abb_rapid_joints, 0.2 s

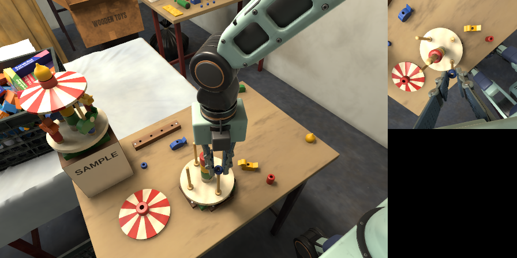R joints -1 12 26 128 -8 42 -118, 352 149 177, 0 -1 -100, -49 -87 1, 19. Torso joints 355. Base. Camera 105 330 656, 59 -31 -75, -53 -85 -7
MoveAbsJ [-1.4,11.7,25.5,128.2,-7.7,41.9,-118.3], vmax, fine, tool0;
g_MoveTo 19.4;
Set_torso [355.0];
Set_base [0.0,0.0,0.0];

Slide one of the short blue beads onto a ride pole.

MoveAbsJ [-1.5,13.2,25.2,129.2,-8.5,39.1,-117.8], vmax, fine, tool0;
g_MoveTo 9.8;
